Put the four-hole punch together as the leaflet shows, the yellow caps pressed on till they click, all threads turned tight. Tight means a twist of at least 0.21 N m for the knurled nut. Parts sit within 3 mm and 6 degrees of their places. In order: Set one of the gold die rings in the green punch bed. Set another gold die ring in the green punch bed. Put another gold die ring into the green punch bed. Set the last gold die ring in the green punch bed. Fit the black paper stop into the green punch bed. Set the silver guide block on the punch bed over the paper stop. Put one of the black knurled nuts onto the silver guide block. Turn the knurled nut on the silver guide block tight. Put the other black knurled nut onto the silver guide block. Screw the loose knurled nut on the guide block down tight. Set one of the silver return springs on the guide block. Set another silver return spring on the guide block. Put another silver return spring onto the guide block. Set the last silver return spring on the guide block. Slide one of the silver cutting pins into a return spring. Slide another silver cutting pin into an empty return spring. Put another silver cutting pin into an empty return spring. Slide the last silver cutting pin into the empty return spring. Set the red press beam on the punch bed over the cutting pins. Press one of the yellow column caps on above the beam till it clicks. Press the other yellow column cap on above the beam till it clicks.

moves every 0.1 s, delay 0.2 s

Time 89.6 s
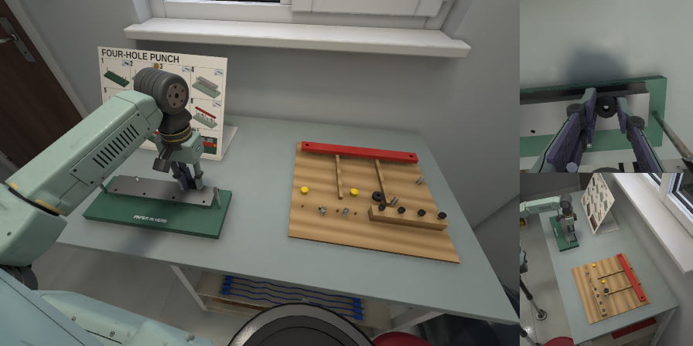C547 R457611341500600500596500474032e420569260

R501500500500487500500
R501500500500466500500
R500500500500451500500
R500500500500447500500e501487496
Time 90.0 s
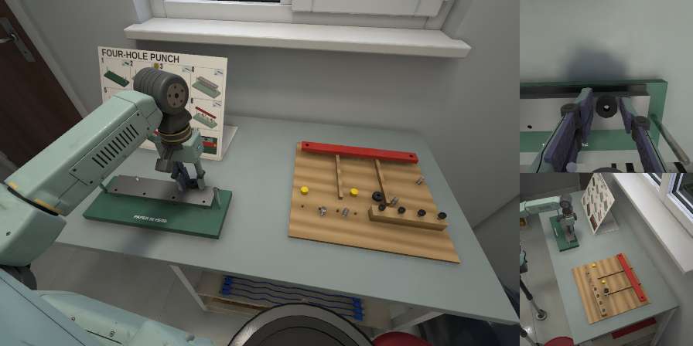C547 R457611341500600500600500497036e420568260

R500500500500447500500
R500500500500447500500
R499500500500447500500
R499500500500448500500
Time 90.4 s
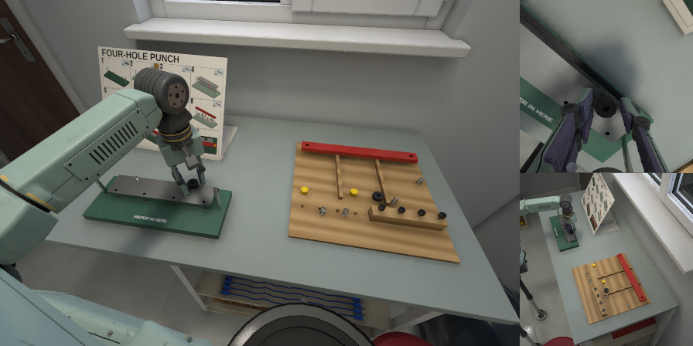C547 R457611341500600500571500570036e421563259

R500499500500446500500
R500500500500446500500
R500500500500447500500
R500500500500446500500
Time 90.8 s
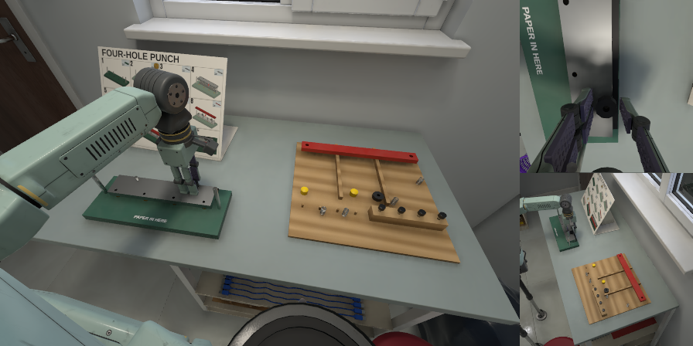C547 R457611341500600500499500600036e422557258

R500500500500447500500
R500499500500447500500
R500500500500446500500e502493499
R500500500500447500500e500499499
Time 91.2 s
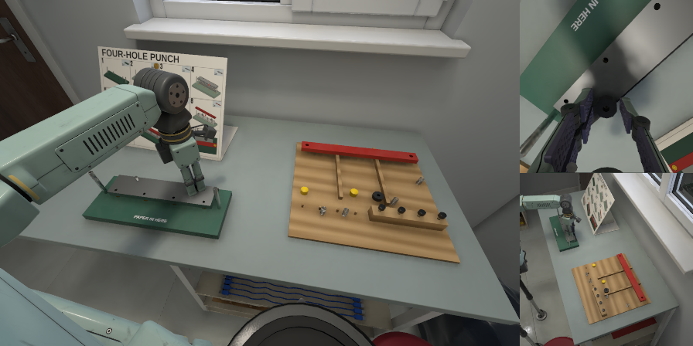C547 R457611341500600500427500568036e424551257

R500500500500447500500
R500500500500447501500e500501500
R500500500500446501500
R500500500500446500500e500500500
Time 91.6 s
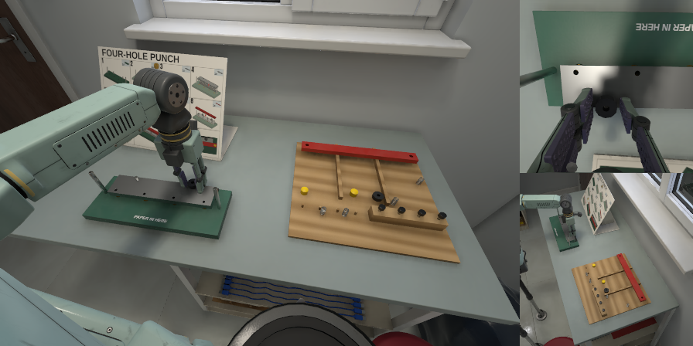C547 R457611341500600500401500484036e424549257

R500499500500447500500e498504500
R500500500500446500500
R500500500500448500500e500500500
R500500500500447500500e499503500
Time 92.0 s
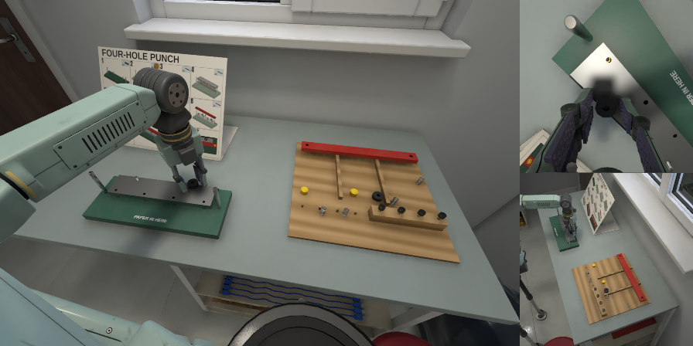C547 R457611341500600500435500424036e424549257

R500501500500447500500e500501500
R500500500500447501500e500501501
R500499500500447501500
R500500500500446500500
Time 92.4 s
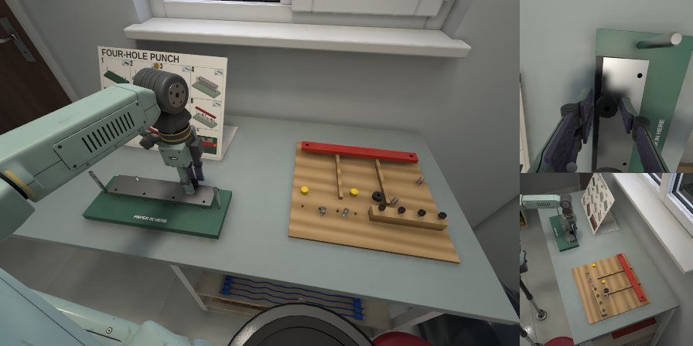C547 R457611341500600500509500400036e424550257

R500500500500459500500e503490498
R500500500500479500500
hold
hold
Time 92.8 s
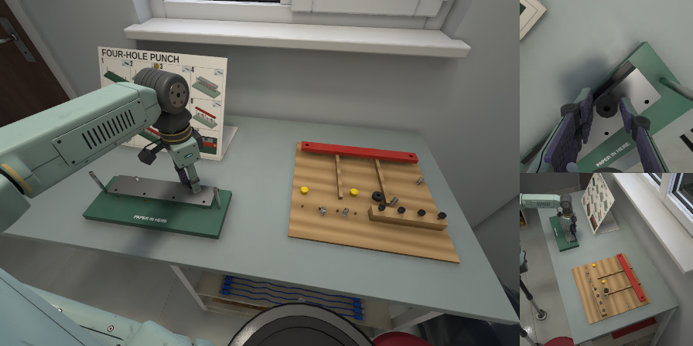C547 R457611341500600500563500422036e425546256

R500500500500501500485
hold
hold
hold
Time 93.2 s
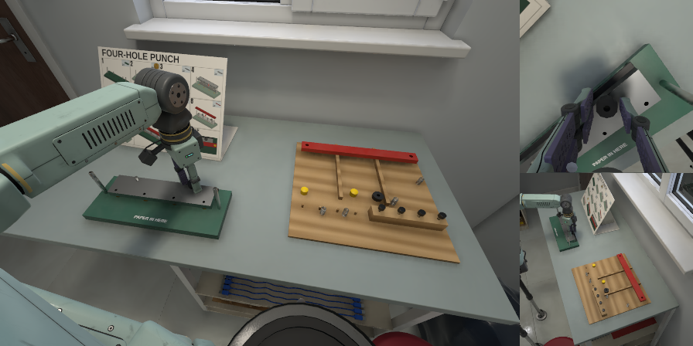C547 R457611341500600500563500422030e425546256

hold
hold
R500500500500500500493
R500500500500500500504
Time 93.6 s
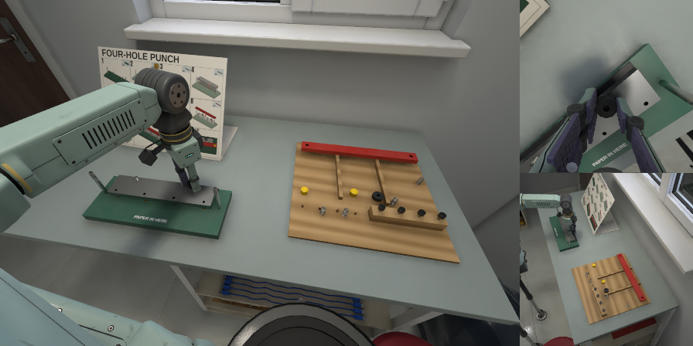C547 R457611341500600500563500422025e425546256

R500500500500512500500
R500500500500533500500
R500500500500548499500
R500500500500553499500
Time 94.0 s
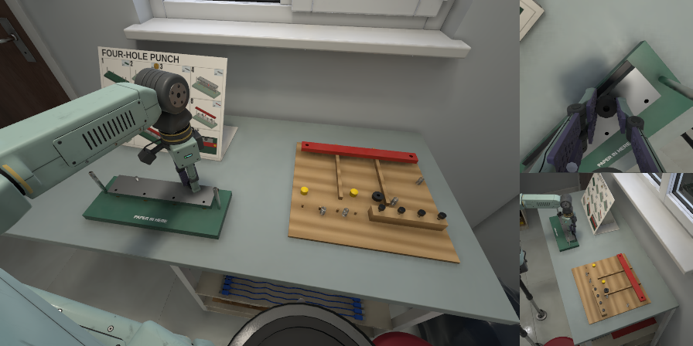C547 R457611340500600500535500406025e424548256

R500500500500554500500
R500500500500554500500
R500500500500553500500
R500500500500552500500
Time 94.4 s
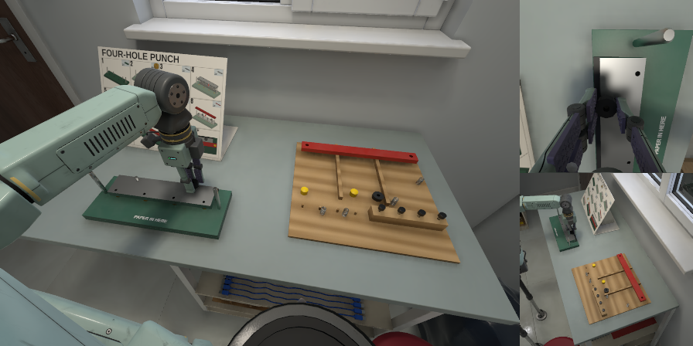C547 R457611341500600500456500410025e422555257

R500500500500554500500
R500500500500553500500e497517503
R500500500500553499500
R500500500500553499500
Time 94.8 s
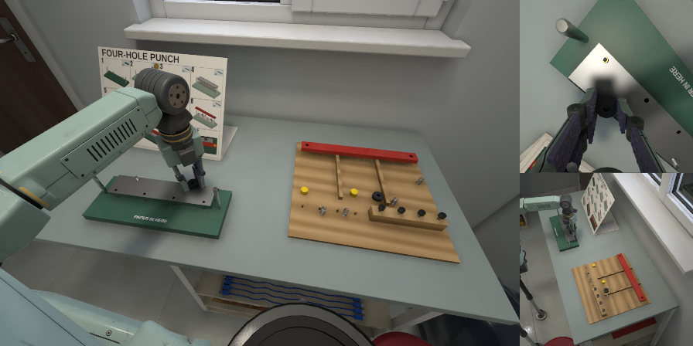C547 R457611341499600500408500461025e421561259

R500500500500553500500
R500500501500553500500e501494500
R500500501500553500500
R500500500500554500500
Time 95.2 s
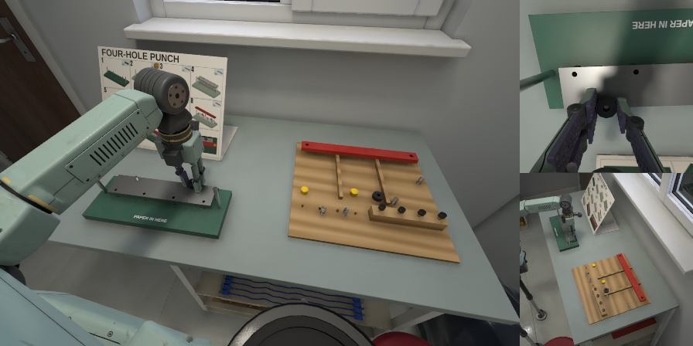C547 R457611341500600500408500539025e421564259

R500500500500553500500e500502501
R500500500500553500500e501492498
R500500501500553500500
R500500501500554500500
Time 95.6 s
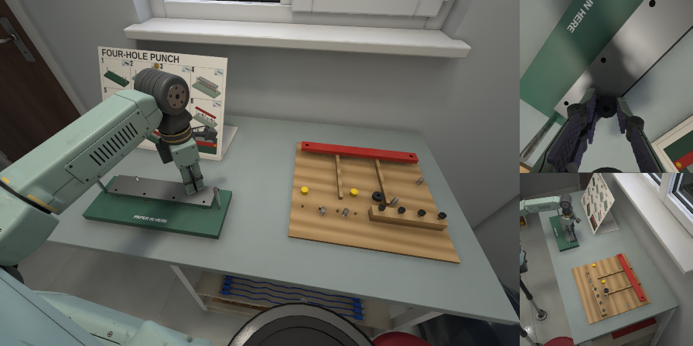C547 R457611341500600500474500597025e421564259

R500500501500554500500e500498499
R500500501500554500500e501493499
R500500500500553500500
R500500500500552500500
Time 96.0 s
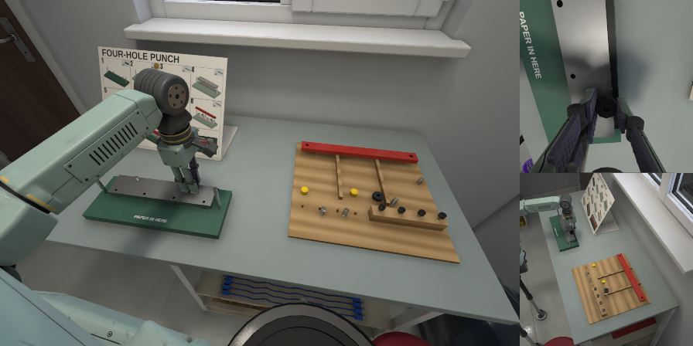C547 R457611341500600500553500585025e421563259

R500500501500553500500e501497501
R500500501500554500500e501493499
R500500501500553500500
R500500500500554500500
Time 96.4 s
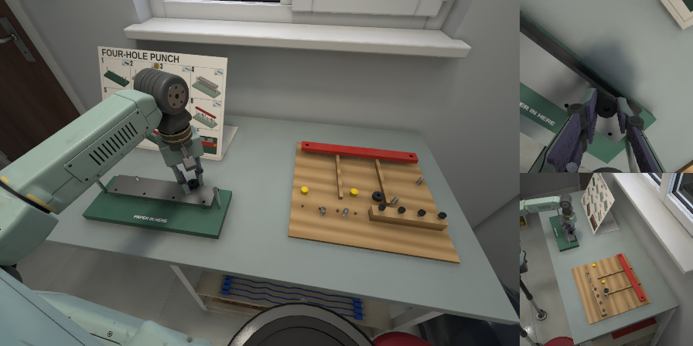C547 R457611341500600500595500531025e421564259

R500500500500541500500
R500500500500519500500
hold
hold
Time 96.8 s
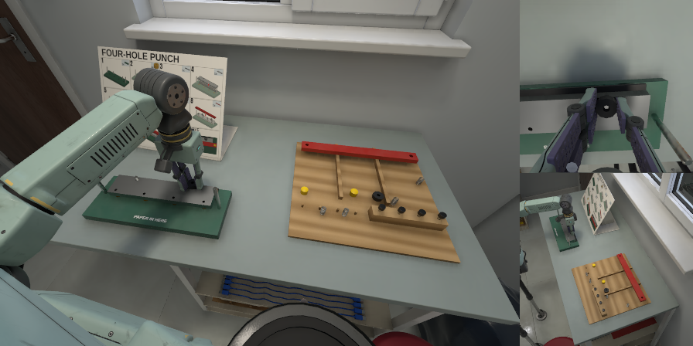C547 R457611341500600500597500474025e420567260

R500500500500500500511
hold
hold
hold
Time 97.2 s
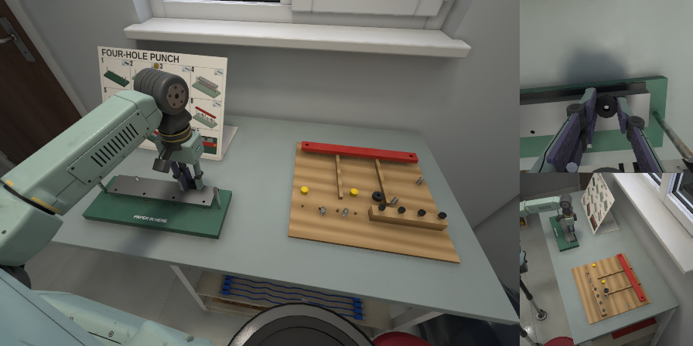C547 R457611341500600500596500473032e420567260

R500500500500496500500
R500500500500477500500
R500500500500458500500
R500500500500448500500
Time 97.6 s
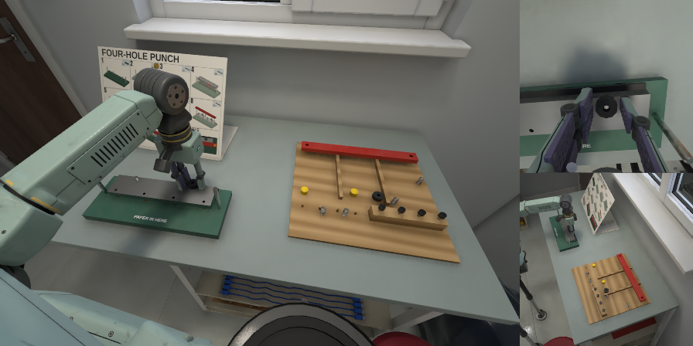C547 R457611341500600500599500488036e420566260

R500500500500446500500
R500500500500447500500e502485496
R500499500500446500500
R500499500500446500500
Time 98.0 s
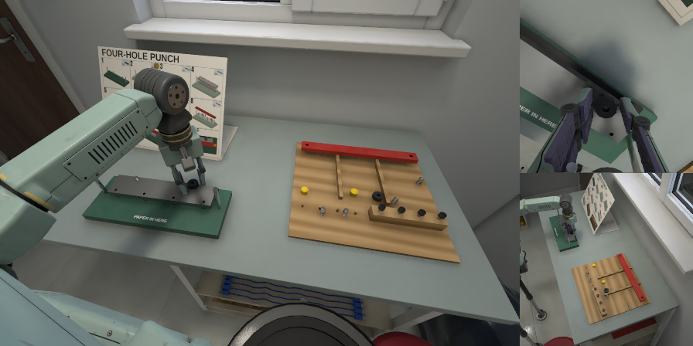C547 R457611341500600500579500562036e421561258

R500500500500448500500
R500500500500446500500
R500500500500447500500
R500500500500447500500
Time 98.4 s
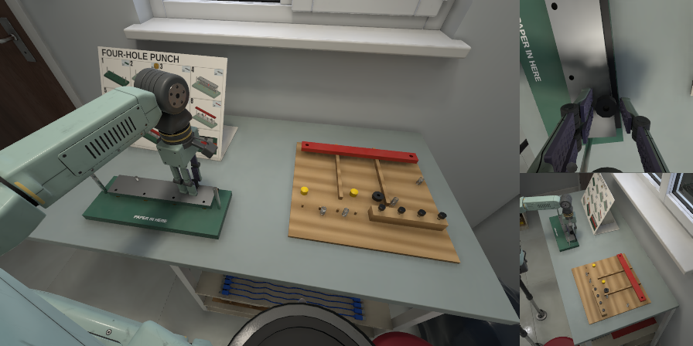C547 R457611341500600500509500600036e422555257

R500500500500447500500
R499500500500447500500e501496499
R500500500500447500500e500499499
R500500500500446500500e499503500
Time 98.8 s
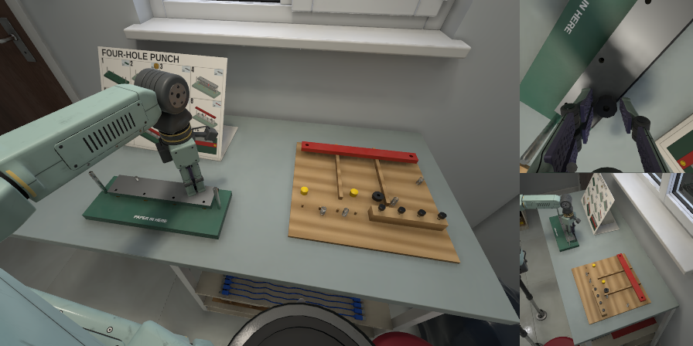C547 R457612341500600500427500569036e424550257

R500499500500447501500e499503500
R500500500500448500500
R500500500500447500500e500500500
R500500500500446500500e499502500
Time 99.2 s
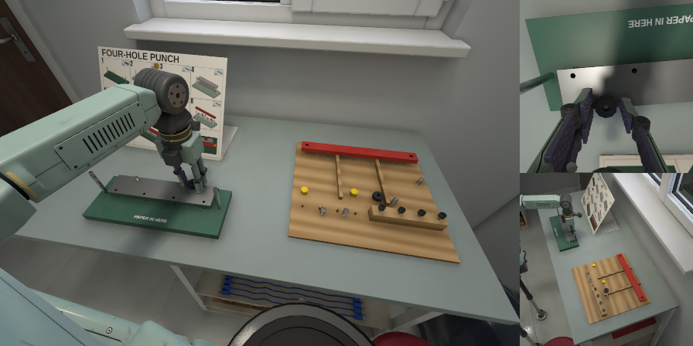C547 R457611341500600500400500505036e424550257

R500500500500446500500e501498500
R500500500500448501500e500501501
R500500500500446501500
R500500500500446500500e500500500
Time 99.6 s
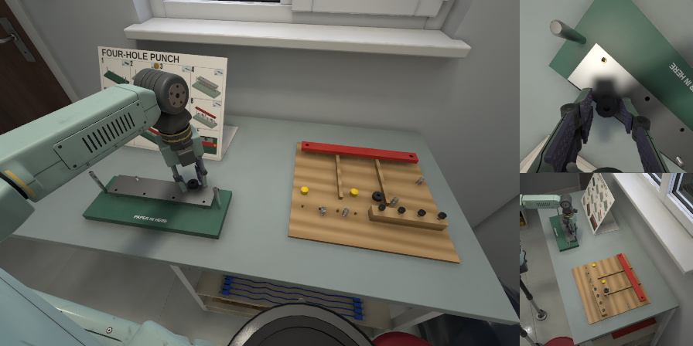C547 R457611341500600500427500431036e424550257

R500500500500448500500e498505500
R500500500500446500500
R500500500500447500500e500500500
R500500500500446500500e499502500
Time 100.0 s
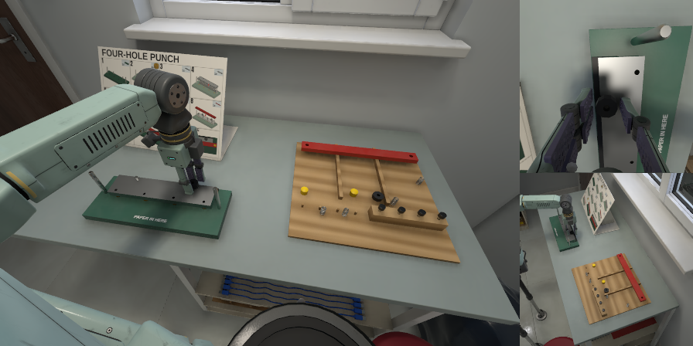C547 R457611341500600500510500401036e424549257

R500500500500451500500
R500500500500470500500
R500500500500489500500
hold
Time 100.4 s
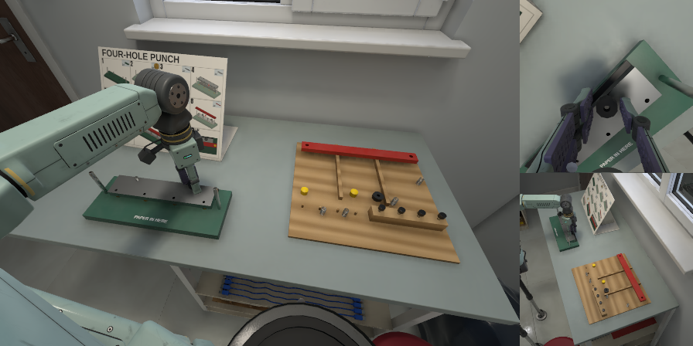C547 R457612341500600500561500421036e425548256

R500500500500500500485
hold
hold
hold
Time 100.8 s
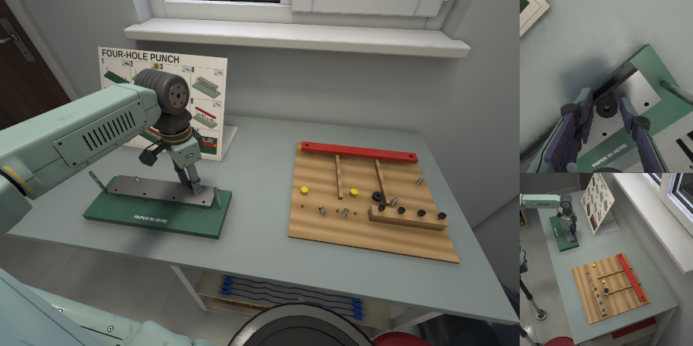C547 R457612341500600500563500422032e425548256

hold
hold
R500500500500501500493
R500500500500501500504
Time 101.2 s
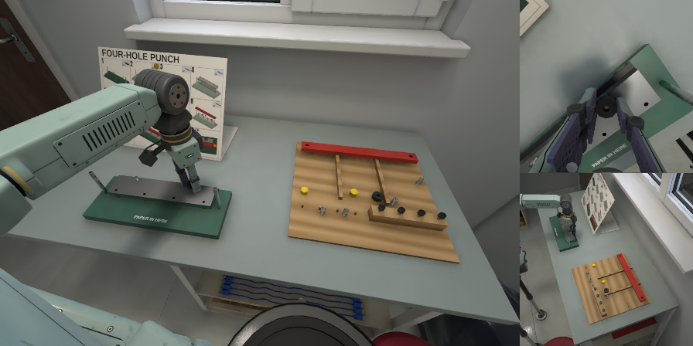C547 R457612341500600500563500422025e425548256

R500500500500504500500
R500500500500522500500
R500500500500542500500
R500500500500552500500
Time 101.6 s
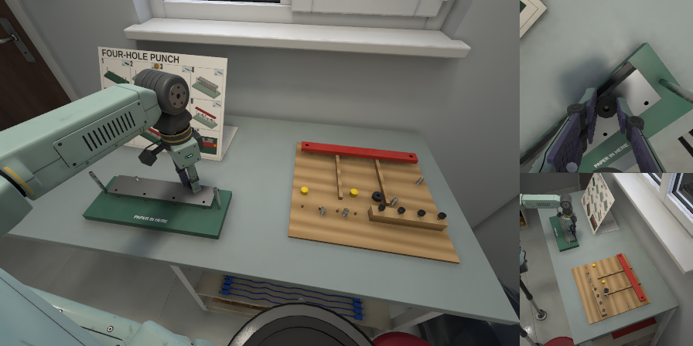C547 R457612341500600500551500414025e424549256

R500500501500553500500e495518503
R500500501500553500500
R500500501500553500500
R500500501500554499500
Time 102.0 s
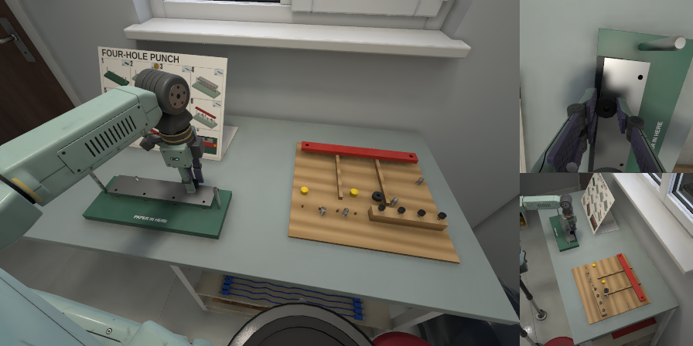C547 R457611341500600500475499403025e422556258

R500500501500553499500
R500500501500553500500
R500500501500553500500
R500500501500553500500
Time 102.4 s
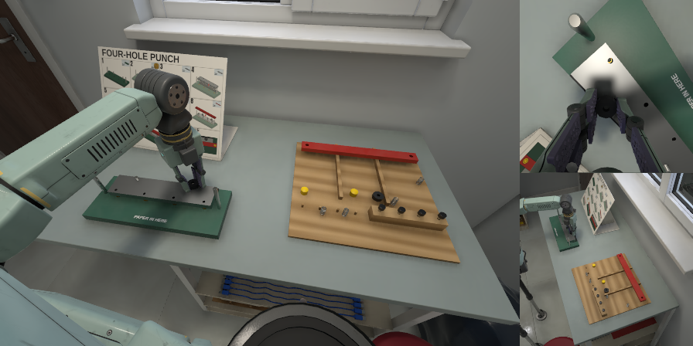C547 R457612341500600499412500452025e421561259

R500500501500553500500
R500500501500553499500e500498499
R500500500500553499500
R500500500500553500500
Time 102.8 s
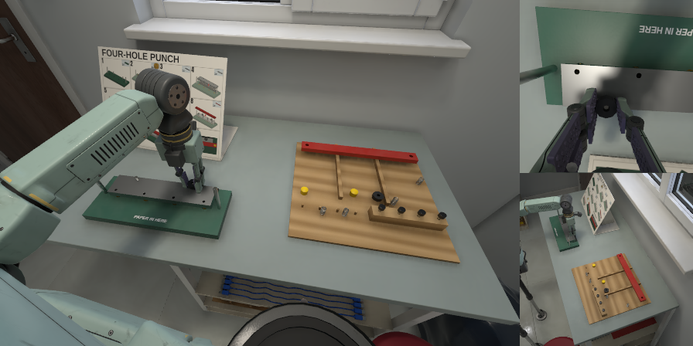C547 R457612341500600499405500530025e421564259

R500500500500553500500e500499499
R500500500500553499500e501493498
R500500500500553499500
R500500500500554500500
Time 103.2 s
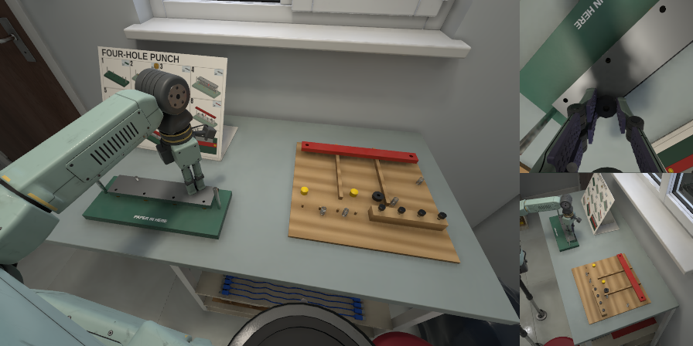C547 R457611341500600500464500593025e421563259

R500500500500554500500e500500500
R500500500500553500500e501493499
R500500500500554500500
R500500500500554500500
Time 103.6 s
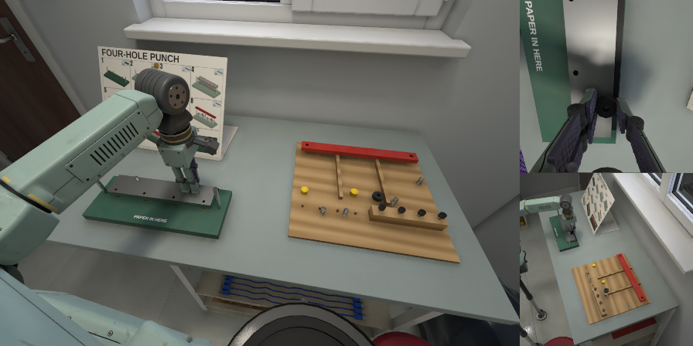C547 R457612341500600500533500594025e421564259

R500500500500553500500e500500500
R500500501500553500500e501492499
R500500501500553500500
R500500501500554500500
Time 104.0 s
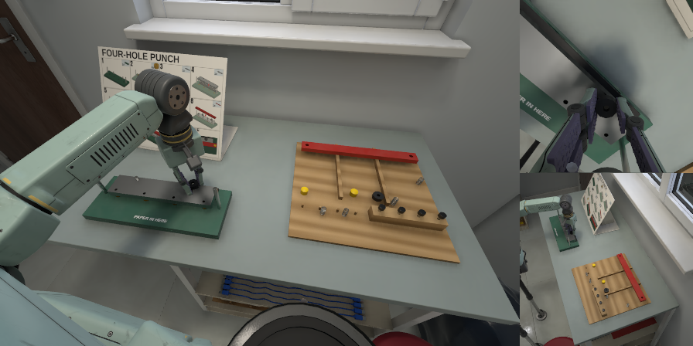C547 R457612341500600500591500541025e421564259

R500500501500549500500
R500500501500531500500
hold
hold
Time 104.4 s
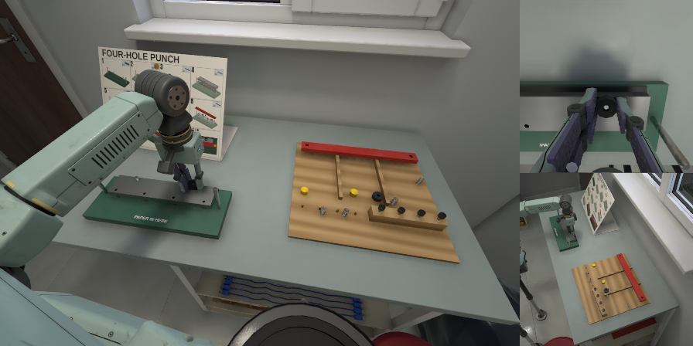C547 R457612341500600500597500474025e420568260

R500500501500500500500
hold
R500500501500500500511
hold
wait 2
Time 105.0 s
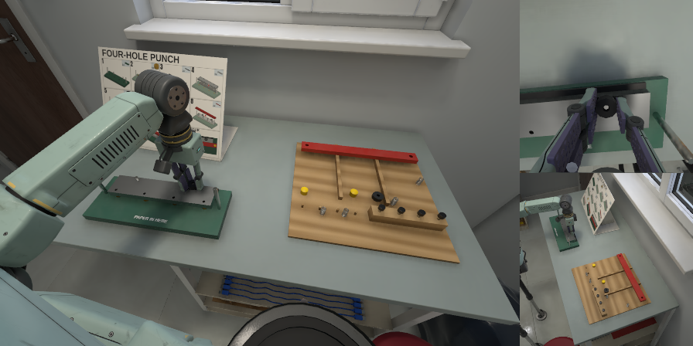C547 R457612341500600500596500474027e420568260

R500500500500496500500
R500500500500477500500
R500500500500457500500
R500499500500448500500
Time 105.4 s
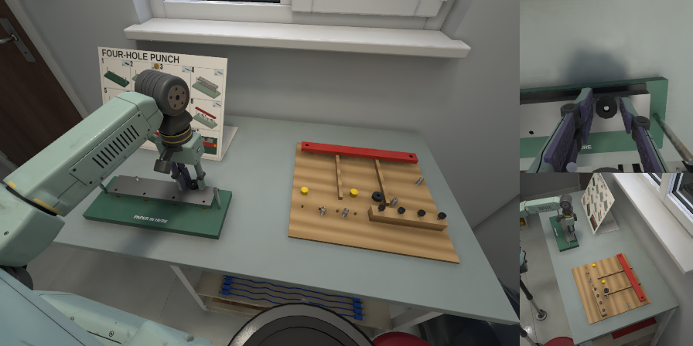C547 R457612341500600500599500488036e420567260

R500500499500446500500
R500500499500446500500e502485496
R500500500500447500500
R500499500500448500500
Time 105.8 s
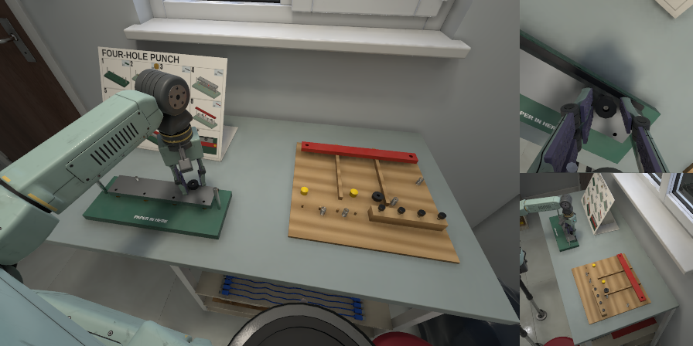C547 R457612341500600500584500555036e421562259

R499500500500447500500
R499500500500446500500
R500500500500447500500
R500500501501446500500
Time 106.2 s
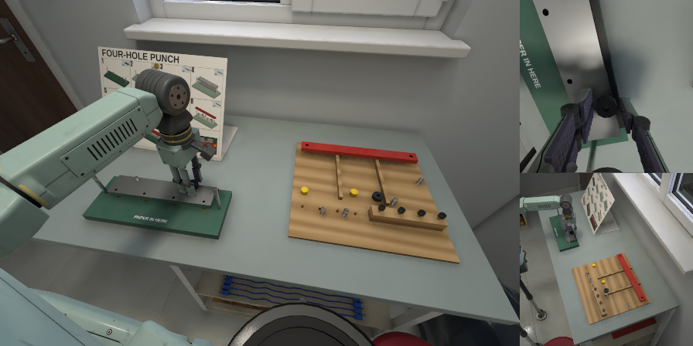C547 R457612341500600500520501598036e422556258

R500500500501446500500
R500500499500447500500e502493498
R500499500500446500500e501498500
R501500500500447500500
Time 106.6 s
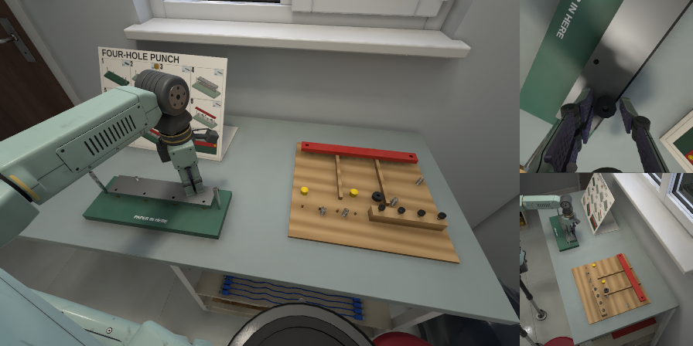C547 R457612341500600500442500582036e424551257

R501500500500447500500e499502500
R500500500500446500500
R499500500500446500500e501497499
R500500500500447500500e499504500
